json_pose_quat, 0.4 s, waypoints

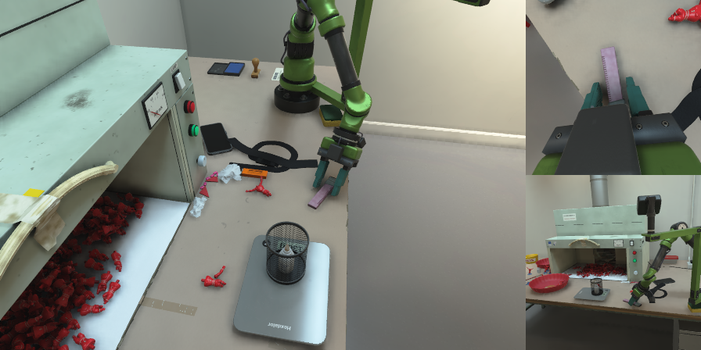R 233 424 18, 49 18 -85, 34 -94 0, 44. Camera 714 863 615, -41 -63 -66, -83 55 -1
{"arm": {"position": [0.233, 0.424, 0.018], "rotation": [0.046, -0.948, -0.165, -0.268], "gripper": 0.044}}

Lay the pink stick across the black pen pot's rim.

{"arm": {"gripper": 0.020}}
